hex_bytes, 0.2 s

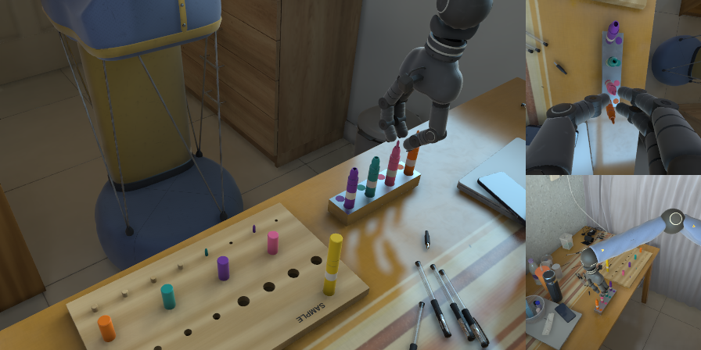R 266 540 769, -14 99 9, -56 -15 81, 10, tips 0 -17 176, 15 16 178, -15 15 178. Base. Camera 686, 0 64 77, 100 0 0

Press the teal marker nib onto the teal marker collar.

81581C76A800800800ECA800800800800800800800800800800800800
